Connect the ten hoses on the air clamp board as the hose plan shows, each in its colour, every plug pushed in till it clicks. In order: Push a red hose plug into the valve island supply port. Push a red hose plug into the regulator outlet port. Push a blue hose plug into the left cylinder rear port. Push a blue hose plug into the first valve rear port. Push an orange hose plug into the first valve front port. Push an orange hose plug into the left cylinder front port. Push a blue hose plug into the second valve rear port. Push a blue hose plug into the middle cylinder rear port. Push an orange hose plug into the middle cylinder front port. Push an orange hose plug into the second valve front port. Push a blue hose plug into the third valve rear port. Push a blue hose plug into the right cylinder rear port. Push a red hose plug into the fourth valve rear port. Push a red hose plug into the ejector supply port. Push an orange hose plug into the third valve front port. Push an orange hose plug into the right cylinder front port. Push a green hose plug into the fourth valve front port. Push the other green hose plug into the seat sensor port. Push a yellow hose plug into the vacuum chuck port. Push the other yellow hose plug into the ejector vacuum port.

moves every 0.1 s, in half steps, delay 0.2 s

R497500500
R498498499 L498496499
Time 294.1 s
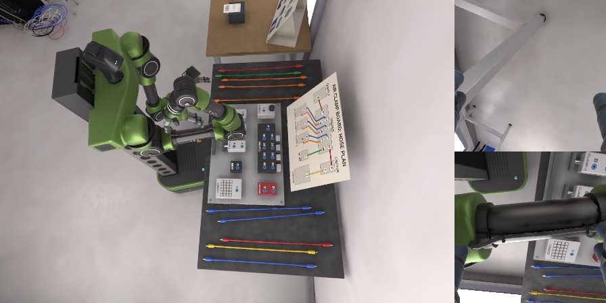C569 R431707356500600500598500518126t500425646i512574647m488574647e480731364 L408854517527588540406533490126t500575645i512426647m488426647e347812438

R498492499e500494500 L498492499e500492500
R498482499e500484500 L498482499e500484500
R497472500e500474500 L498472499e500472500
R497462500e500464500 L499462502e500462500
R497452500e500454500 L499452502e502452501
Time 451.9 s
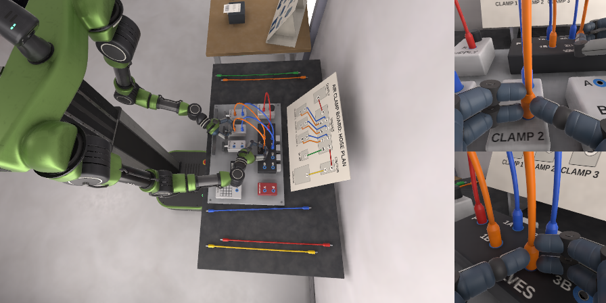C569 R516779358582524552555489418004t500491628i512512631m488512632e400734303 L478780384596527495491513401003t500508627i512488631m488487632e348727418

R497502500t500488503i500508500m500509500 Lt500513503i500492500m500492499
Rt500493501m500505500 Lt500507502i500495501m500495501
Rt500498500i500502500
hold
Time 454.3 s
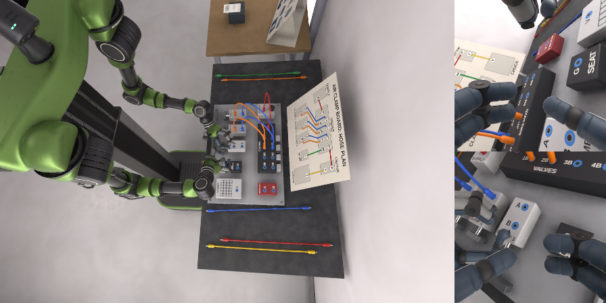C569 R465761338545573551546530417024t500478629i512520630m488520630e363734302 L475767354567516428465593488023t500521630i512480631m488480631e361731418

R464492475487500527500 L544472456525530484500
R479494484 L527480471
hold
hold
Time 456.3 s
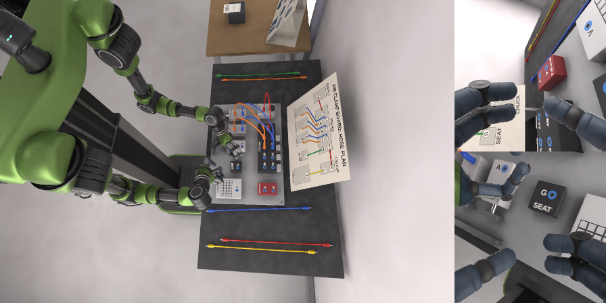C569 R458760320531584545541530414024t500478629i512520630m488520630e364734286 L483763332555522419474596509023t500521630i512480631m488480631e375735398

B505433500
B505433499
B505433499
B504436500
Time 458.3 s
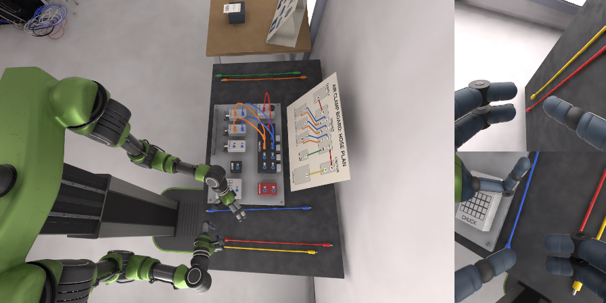C569 R459760255529586543539530413024t500478629i512520630m488520630e366734223 L488765267554526420477596516023t500521630i512480631m488480631e382736335

R489532544480508530500 L633544521565518487500
R485536546477508533500 L633536524570520488500
R482538547477508533500 L629526526572520492500
R481538548476508535500 L622512528572520495500
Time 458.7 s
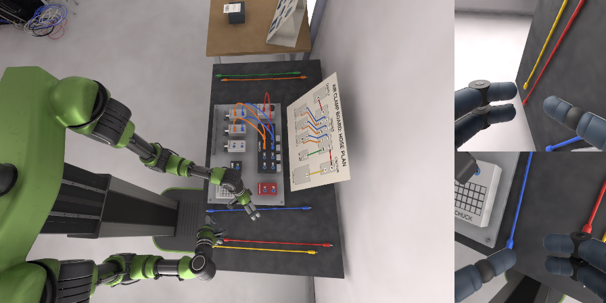C569 R458765262517593532532526409024t500478629i512520630m488520630e370735220 L508773270549546426488588546023t500521630i512480631m488480631e403735328

R478540549475510536500 L614500529572520497500
R476542547474510538500 L607486529573518500500
R475544549472510537500 L599474525574518501500
R474546548469510537500 L589460522573516503500
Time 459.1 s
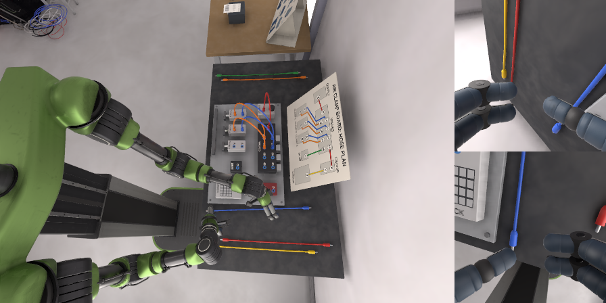C569 R454773270497599517522517404024t500478629i512520630m488520630e378736220 L529776275542573446499560580023t500521630i512480631m488480631e424729320

R470548545468510536500 L579450518572516505500
R471546541470510533500 L563448513566514505500
R473544535474508528500 L547454508556512505500
R479542527480506523500 L529472505542508504500
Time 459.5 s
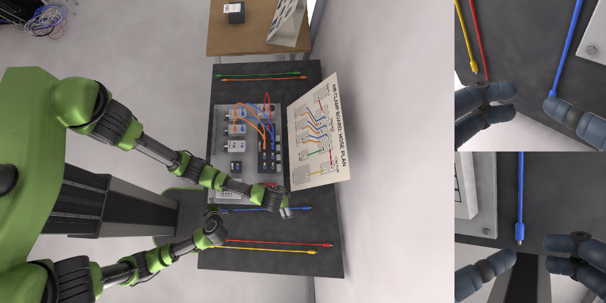C569 R450780276479598502515506401024t500478629i512520630m488520630e387736223 L542771279537588471505530595023t500521630i512480631m488480631e442718310

R484540518485504516500 L516488502528506503500
R490528510 L506498502516502502500
hold
hold
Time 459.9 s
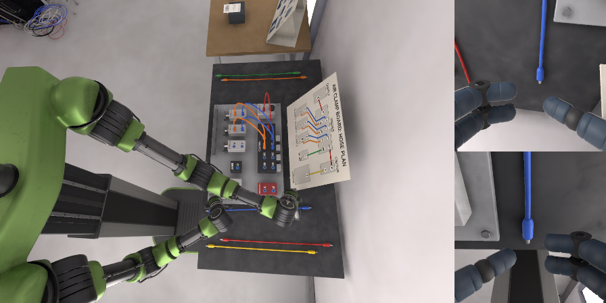C569 R447787280467594492512495401024t500478629i512520630m488520630e391736225 L547768280533594491510507599023t500521630i512480631m488480631e448711305

hold
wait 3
R498500503
hold
hold
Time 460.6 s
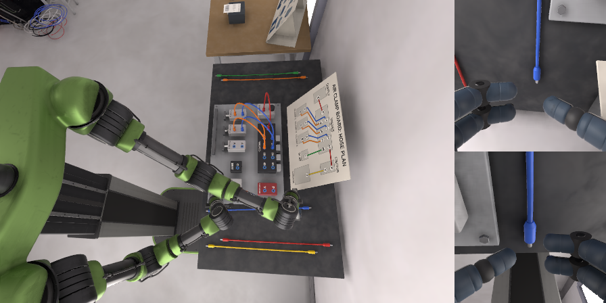C569 R446788280467594491512495401024t500478629i512520630m488520630e391736225 L547768280533594492509505599023t500521630i512480631m488480631e448711304

hold
hold
R498504499
R498512499
R498520496
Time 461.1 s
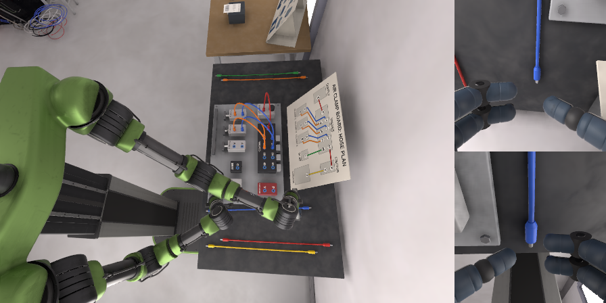C569 R446788280467594491512495401024t500478629i512520630m488520630e391736226 L547768280533594492509505599023t500521630i512480631m488480631e448711304

R496526495
R496530495
R495530496
R497528498
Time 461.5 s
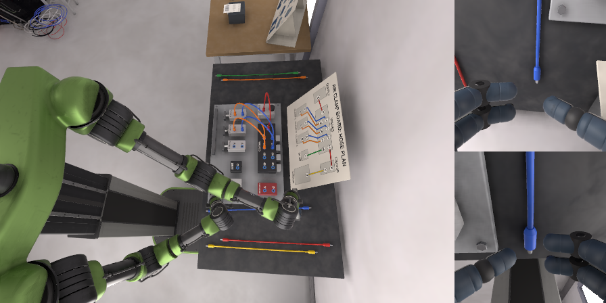C569 R446792280467594491512495401024t500478629i512520630m488520630e391736225 L547768280533594492509505599023t500521630i512480631m488480631e448711304

R497524500
R497518500
R499512502
hold
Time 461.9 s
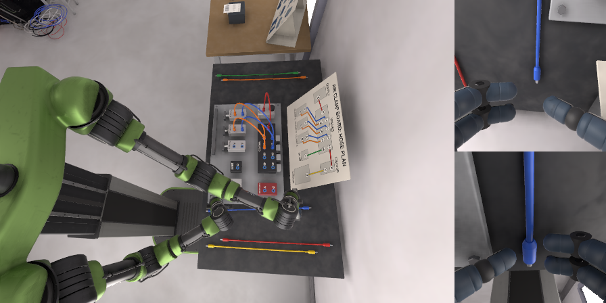C569 R446796279466594491512495401024t500478629i512520630m488520630e391736225 L547768280533594492509505599023t500521630i512480631m488480631e448711304

hold
hold
Rt500505500i500496500m500496500
hold
Rt500505500i500496500m500496500
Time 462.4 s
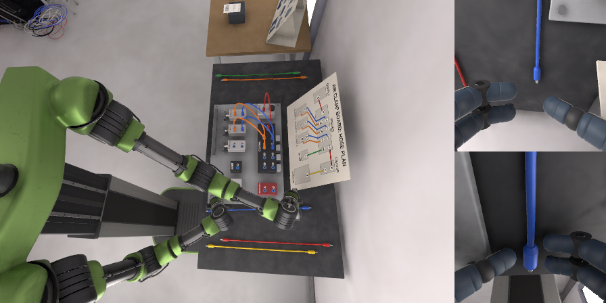C569 R446797279467594491512495401022t500480629i512519630m488519630e391736225 L547768280533594492509505599023t500521630i512480631m488480631e448711304

Rt500505500i500496500m500496500
Rt500505501i500496501m500496501
Rt500505501i500496501m500496501
Rt500505500i500496501m500495500
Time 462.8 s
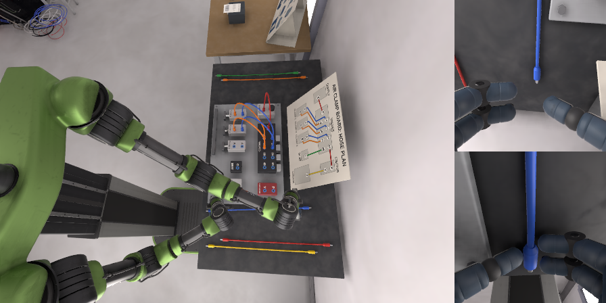C569 R446797279467594491512495401011t500486629i512514630m488514630e391736225 L547768280533594492509505599023t500521630i512480631m488480631e448711304

Rt500501500i500495501m500497500
R497502500t500504497i500498499m500497498
Rt500510494i500494497m500493496
Rt500514490i500491494m500489493
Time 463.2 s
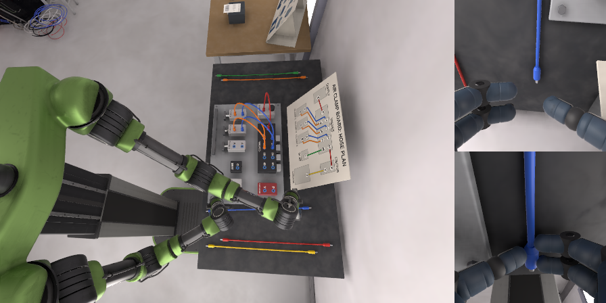C569 R446796279467594491512495401007t500488630i512512631m488512632e391736225 L547768280534594492509505599023t500521630i512480631m488480631e448711304

Rt500514491i500490495m500488493
hold
hold
hold
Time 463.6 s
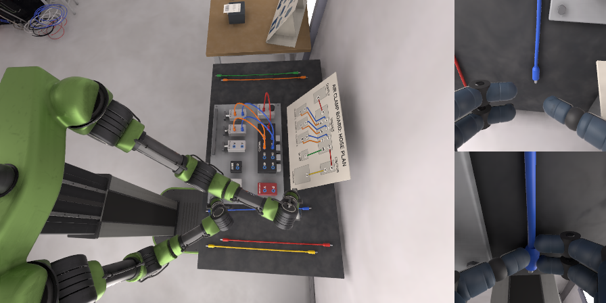C569 R446797279467594491512495401004t500491628i512512630m488513632e391736225 L547768280533594492509505599023t500521630i512480631m488480631e448711304

hold
R486488499 L487514500
R469474501500498500500 L474532501
R434470500500496500500t500510494i500491495m500489493 L459558501
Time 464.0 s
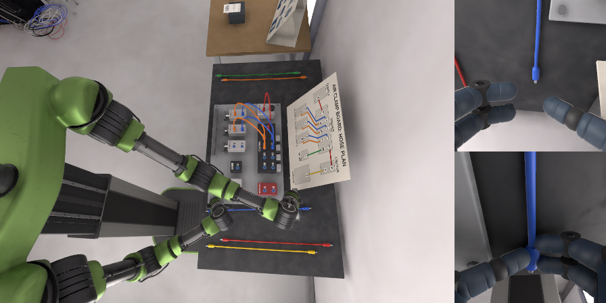C569 R446796279467594491512495401004t500491628i512512631m488513632e391736225 L547768280534594492509505599023t500521630i512480631m488480631e448711304

R403476502500494500500t500508496i500492496m500491495 L452574501
R390484499 L453580502
R394490500499496502500 L462576501
R417492500499496502500 L472562501
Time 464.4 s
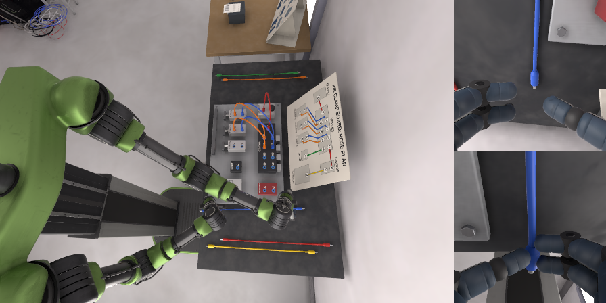C569 R434793279467594491514495401004t500491628i512512631m488513632e382736220 L541778280533594492509505599023t500521630i512480631m488480631e443715306

R437494500 L482548501
R462496501500498500500 L489528502
hold
hold
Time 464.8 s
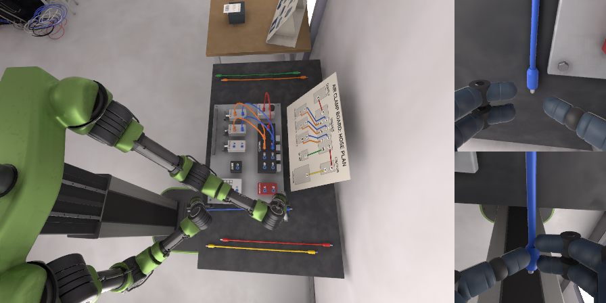C569 R422791279467594489516494401004t500491628i512512631m488513632e375735215 L537787280533594492509505599023t500521630i512480631m488480631e441717306

L497500500
hold
hold
L497502500501502498500
L497506498
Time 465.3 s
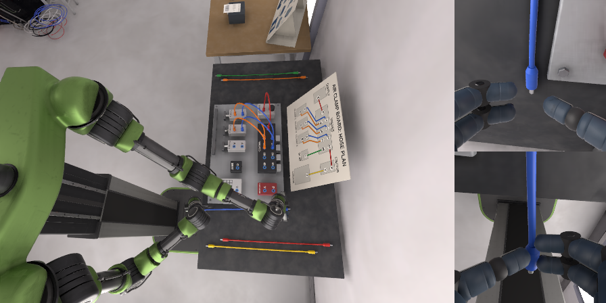C569 R421791279467594490516495401004t500491628i512512631m488513632e375735214 L537788280533594492509505599023t500521630i512480631m488480631e441717306

L495512496
L495516496500502500500
L495520496
L494522495
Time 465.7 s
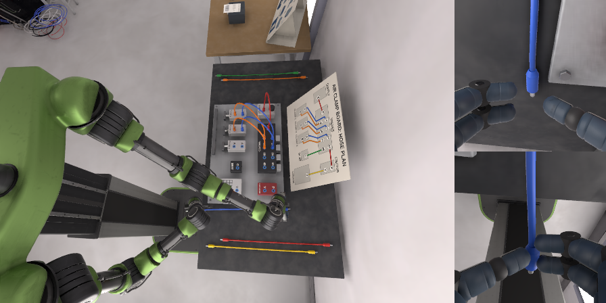C569 R421791279467594490516495401004t500491628i512512631m488513632e375735214 L537790280534594492510505599023t500521630i512480631m488480631e441717306

L494522495500502500500
L495520496
L495518494
L497514488
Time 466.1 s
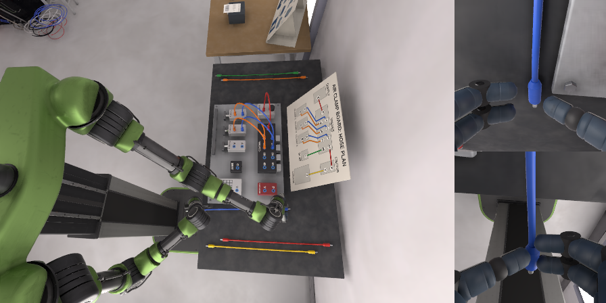C569 R421791279467594490516495401004t500491628i512512631m488513632e375735214 L536793279534594492511505599023t500521630i512480631m488480631e442716305

L498510483
L498508483
L498508489
L498510493
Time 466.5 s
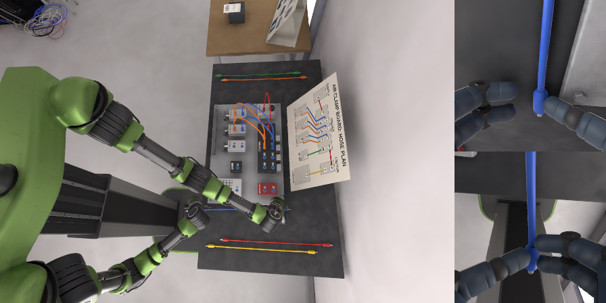C569 R421791279467594490516495401004t500491628i512512631m488513632e375735214 L536796277534594492511505599023t500521630i512480631m488480631e443714303

hold
hold
Lt500501500
hold
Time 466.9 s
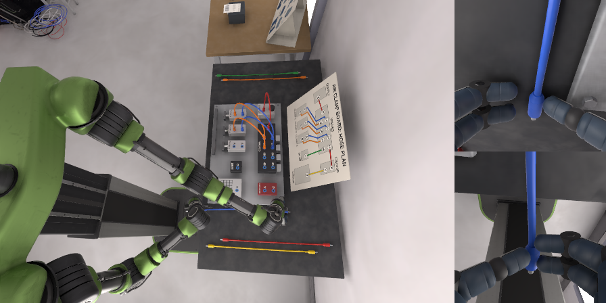C569 R421791279467594490516495401004t500491628i512512631m488513632e375735214 L536797276534594492511505599023t500521630i512480630m488480631e444713302

hold
Lt500495500i500504501m500505500
hold
Lt500495500i500504501m500505500
Lt500495500i500505501m500505500
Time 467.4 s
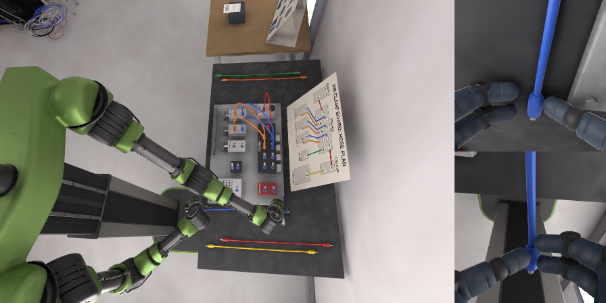C569 R421791279467594490516495401004t500491628i512512631m488513632e375735214 L536797276534594492511505599017t500518630i512483630m488483631e444713302

Lt500495500i500505500m500505500
Lt500495500i500505501m500505500
Lt500499500i500504501m500501500
Lt500498498i500501499m500503498
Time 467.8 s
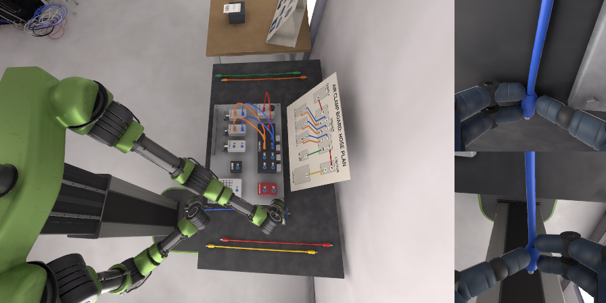C569 R421791279467594490516495401004t500491628i512512631m488513632e375735214 L536797276534594492511505599008t500512630i512488630m488487631e444713302

Lt500492495i500505497m500507496
Lt500487491i500508495m500511494
Lt500486491i500510495
L498500503m500512493
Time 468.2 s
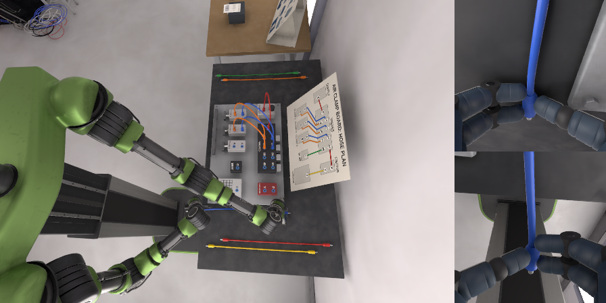C569 R421791279467594490516495401004t500491628i512512631m488513632e375735214 L536797276534594492511505599005t500510628i512488630m488488631e444713302

Lt500489494
Lm500512493
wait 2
R500494503504500498500 L499492504496498502500
R502490504508498493500 L501482506492494504500
R504490505515496487500 L504472508483490509500t500491495i500509496m500511494
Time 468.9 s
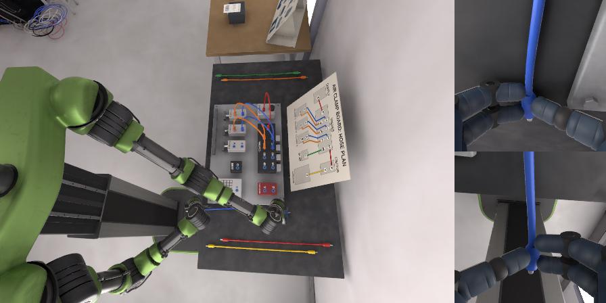C569 R421791279467594490516495401004t500491628i512512631m488513632e375735214 L536797276533594491511505599004t500509627i512488630m488488632e444713302

R507494508521494479500 L506466509473484515500t500493497i500507497m500509495
R510500507530494470500 L506460509463480519500
R515500507535494461500 L508456509451474521500
R523498503536494457500 L511448506441472521500t500493496i500508496
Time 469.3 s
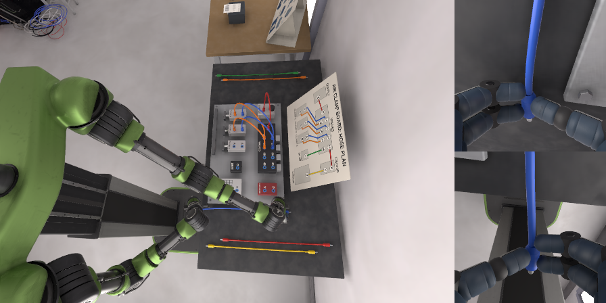C569 R423790281477597499518504402004t500491628i512512631m488513632e371734211 L537792277528594482503518598004t500509627i512488631m488488632e445714306

R528492499536494452500 L512442504437470520500t500492495
R532488494532494451500 L512436501435472516500t500493496
R533484490529494449500 L513430500435470513500t500492495i500509495m500510494
R535478487524494448500 L512424501434470510500t500490494i500510494m500511493
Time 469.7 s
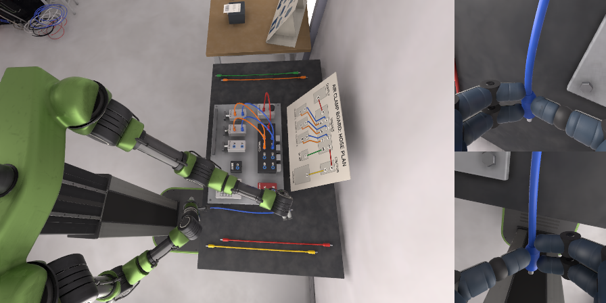C569 R428790281500598518524518405004t500491628i512512631m488513632e361731205 L539784277523587457485547587004t500509627i512488631m488488632e447715313

R536472482522494449500 L510418503434468510500t500492495i500509495m500510494
R537466478517494448500 L507416508433468509500t500491494m500511493
R537464475513494450500 L504414511434466507500t500489494i500511494m500512493
R537460475510494450500 L498414516436464509500
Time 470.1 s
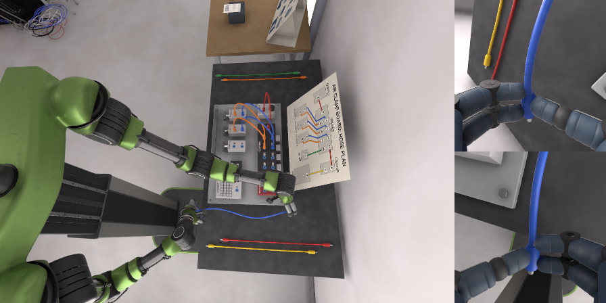C569 R434786279526592531533522408004t500491628i512512631m488513632e351728202 L541771276529569433468573561004t500509627i512488631m488488632e445717321

R534458475509492452500 L491414518437462510500
R533456477508490453500 L481416521439460514500
R530454477507490455500 L473420522441460515500
R529454479504488458500 L462426524443458519500
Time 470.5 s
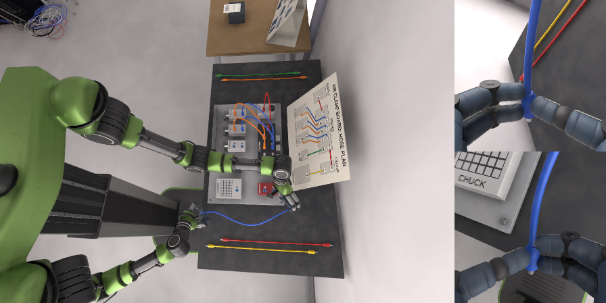C569 R441779275547580538542517411004t500491628i512512631m488513632e344725203 L540757278542545421455586525004t500509627i512488631m488488632e439722327

R526452482505486461500 L452432524445458523500
R525452487504482462500 L442440523445458529500
R521454489504480465500 L431450521447458533500
R519454492504478468500 L421460521451460538500
